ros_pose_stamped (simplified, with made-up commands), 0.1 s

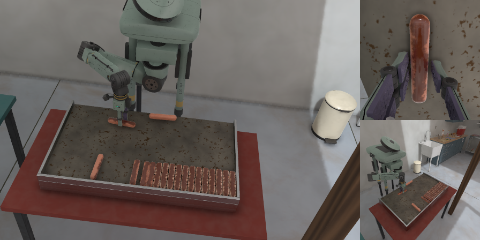R 473 -127 31, -1 0 -100, 99 -11 -1, 33. Base. Camera 1789 153 1284, -74 0 -68, -8 99 9
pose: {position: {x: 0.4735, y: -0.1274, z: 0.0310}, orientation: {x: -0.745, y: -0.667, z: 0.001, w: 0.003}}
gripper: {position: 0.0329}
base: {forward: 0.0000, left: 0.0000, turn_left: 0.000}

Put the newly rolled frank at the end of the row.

pose: {position: {x: 0.4735, y: -0.1274, z: 0.0250}, orientation: {x: -0.745, y: -0.667, z: 0.000, w: 0.002}}
gripper: {position: 0.0220}
base: {forward: -0.0001, left: -0.0001, turn_left: 0.000}
